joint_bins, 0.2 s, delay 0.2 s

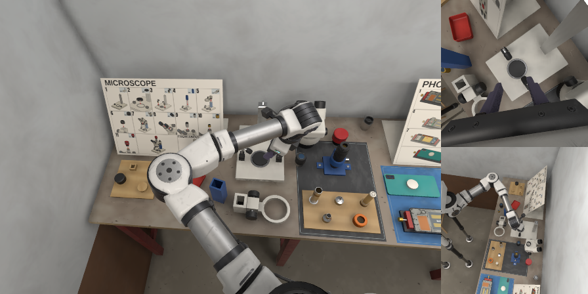R joints -36 99 93 113 99 96 -130, 715 -101 136, 22 27 -94, 79 -61 2, 51. Torso joints 609. Base. Camera 268 73 924, 53 -2 -85, -17 -98 -8

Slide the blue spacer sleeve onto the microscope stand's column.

74 129 126 154 150 82 213 156 128 128 128 128
